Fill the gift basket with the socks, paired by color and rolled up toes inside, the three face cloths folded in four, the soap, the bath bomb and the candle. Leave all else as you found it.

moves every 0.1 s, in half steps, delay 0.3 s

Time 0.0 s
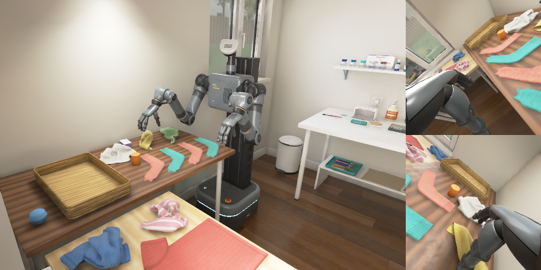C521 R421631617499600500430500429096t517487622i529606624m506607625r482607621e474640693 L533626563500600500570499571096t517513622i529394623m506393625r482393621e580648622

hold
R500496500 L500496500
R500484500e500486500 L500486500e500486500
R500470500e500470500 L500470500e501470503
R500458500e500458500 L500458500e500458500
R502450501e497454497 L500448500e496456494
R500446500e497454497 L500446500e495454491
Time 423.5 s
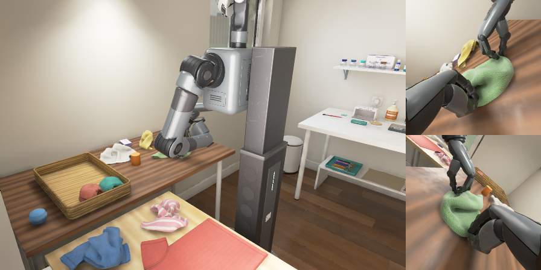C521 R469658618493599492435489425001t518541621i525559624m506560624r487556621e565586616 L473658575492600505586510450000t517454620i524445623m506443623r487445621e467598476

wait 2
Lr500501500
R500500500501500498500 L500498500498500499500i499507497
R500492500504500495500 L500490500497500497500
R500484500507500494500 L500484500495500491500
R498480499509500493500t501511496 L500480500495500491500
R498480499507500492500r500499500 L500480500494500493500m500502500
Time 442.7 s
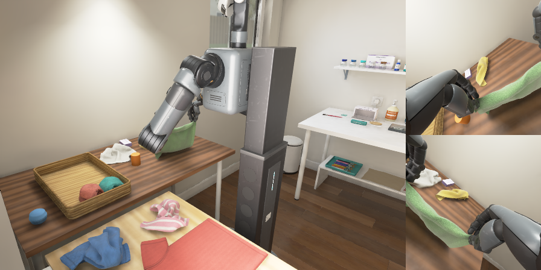C521 R488616608500600499425501566000t515541621i524557624m506559624r487553621e592596589 L451616570501600499574499433001t518459622i525441625m506442624r487447621e455590467

R520522482 L519522479e505496481
R520522482 L518522481499500497500
R518522481 L517520483
R518522481498500499500 L518520481
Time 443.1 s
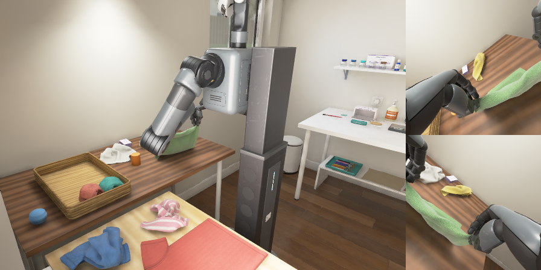C521 R492621604502600498425503566000t515541621i524557624m506559624r487553621e597595587 L456621566502600498574497433001t518459622i525441625m506442624r487447621e457590463

R520520482 L518520481498500499500
R517520483 L519520484
R517520483499500497500 L517520483
R519520484 L518520481
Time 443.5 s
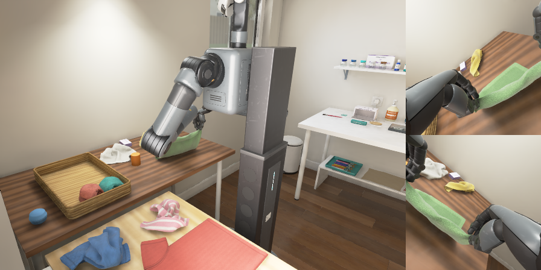C521 R497626600502600497425504566000t515541621i524557624m506559624r487553621e603594583 L460626562503600498574496433001t518459622i525441625m506442624r487447621e459590458

R518520481 L518520481498500499500
R517518483 L517520483
R511510489 L510512491
L503504497
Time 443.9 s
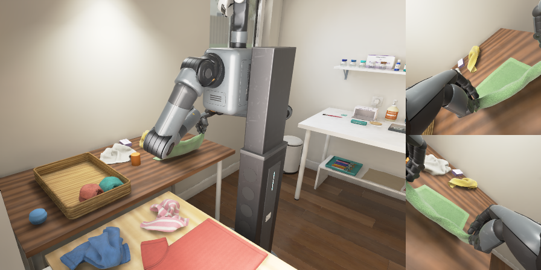C521 R501631596504600497425505566000t515541621i524557624m506559624r487553621e608591579 L464631558504600497574495433001t518459622i525442625m506442624r487447621e463589454

hold
hold
hold
R500500500
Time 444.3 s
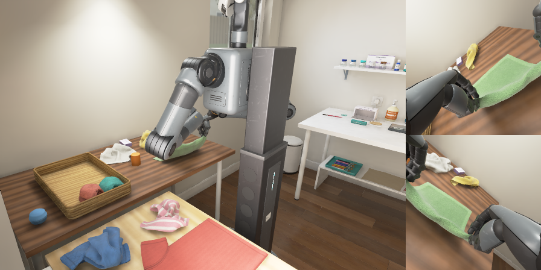C521 R503633594504600496425505565000t515541621i524557624m506559624r487553621e610590578 L466633556504600496574495433001t518459622i525442625m506442624r487447621e464589453

hold
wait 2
R488500508497500497500 L492504503498500495500
R477500515494498493500 L486506509495498491500
R472500517493498491500 L482508512493498491500
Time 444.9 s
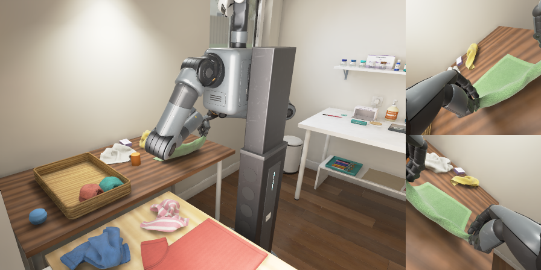C521 R503633594504600496425505565000t515541621i524557624m506559624r487553621e610591578 L466633556504600496574494433001t518459622i525442625m506442624r487447621e464589453

R474500518493498491500 L480508512492498493500
R474498518493498491500i499491497 L483508510494498493500
R476500518493498491500 L483508510494498493500e486502520
R473506519492498493500 L483510510493498491500e485500522
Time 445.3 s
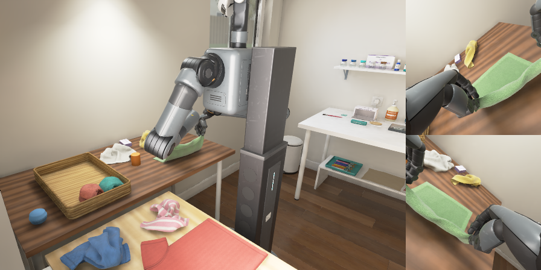C521 R498633597509599492424512564000t515541622i524557624m506559624r487553621e604594581 L463634558510599492574488434001t518459622i525442625m506442624r487447621e462590455

R470510521492498493500t503513495r500499500 L480512512493496491500t501483493
R471512519495498491500 L480512513492496493500
R471514519495498491500 L480512512492498493500
R470514521492498493500 L480512512495498491500
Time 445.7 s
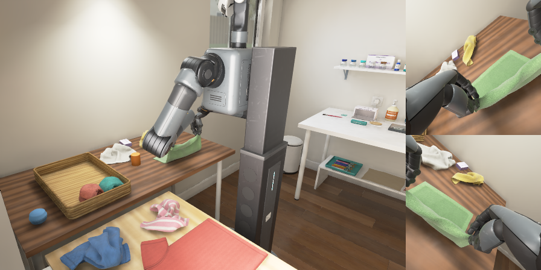C521 R493634601515598487424520562000t515541622i524556624m506559624r487553621e594597586 L460636560516598487575480436001t518459622i524442625m506443624r487447621e460590460

R471514519492498493500 L480514512495496491500
R472520517494498493500 L480516512494496493500r500501500
R474524518494498493500 L483520510494498493500
R476526516494498493500 L483522510495498491500
